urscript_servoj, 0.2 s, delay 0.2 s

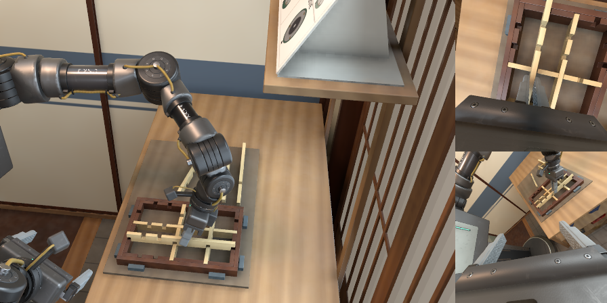R joints 94 38 -73 102 -59 39 -84, 481 -71 1113, -23 78 -59, 93 -1 -38, 110. L joints 96 28 -118 72 -70 34 151, 548 266 843, -28 -23 -93, -31 94 -13, 9. Torso joints 687. Base. Camera 953 -467 1804, -29 72 -63, 92 40 3
servoj([1.6493, 0.6628, -1.2768, 1.7857, -1.0320, 0.6742, -1.4584]) # right
rq_move(0) # right
servoj([1.6695, 0.4939, -2.0611, 1.2587, -1.2208, 0.5865, 2.6357]) # left
rq_move(234) # left
set_torso([0.687])
set_base([0.000, 0.000, 0.0000])

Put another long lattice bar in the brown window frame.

servoj([1.6531, 0.4854, -2.0666, 1.2355, -1.2130, 0.5874, 2.6233]) # left
rq_move(255) # left
set_base([0.000, 0.000, 0.0002])
